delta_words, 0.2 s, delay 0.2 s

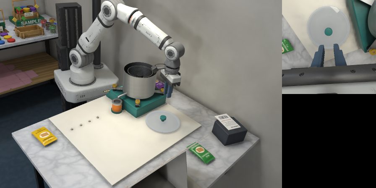R 189 682 1068, 0 100 1, -41 -1 91, 21. Base. Camera 872, 5 55 84, 100 -9 0

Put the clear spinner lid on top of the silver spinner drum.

R down 49 near 1 open 26
